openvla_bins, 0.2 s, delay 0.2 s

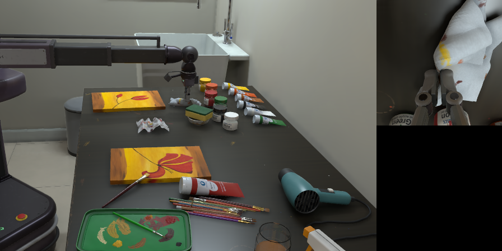R -5 -117 1772, -5 91 41, -33 -40 85, 2. Camera 666, 5 -91 -41

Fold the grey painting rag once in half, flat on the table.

128 127 128 128 128 128 4
